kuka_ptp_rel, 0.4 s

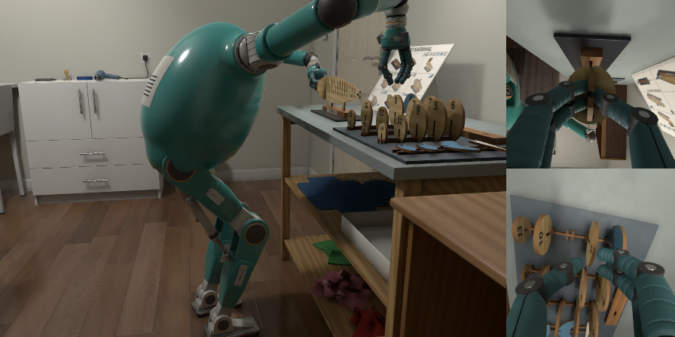R joints 120 111 -74 111 108 -94 29, 440 -414 958, 9 2 -100, 100 1 9, 16, tips 0 -17 146, 12 16 147, -12 16 146. L joints 104 79 -79 84 -20 71 -2, 531 161 904, -20 -86 -47, 97 -23 1, 0, tips 0 9 145, 12 -8 146, -12 -8 146. Torso joints 345. Base. Camera -442 -1494 1017, 35 90 -24, 93 -37 -1

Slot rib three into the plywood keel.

R: PTP_REL {A1 -4.75, A2 5.80, A3 -1.23, A4 -8.21, A5 -1.98, A6 0.78, A7 -3.30}
R: GRIP(16.5)
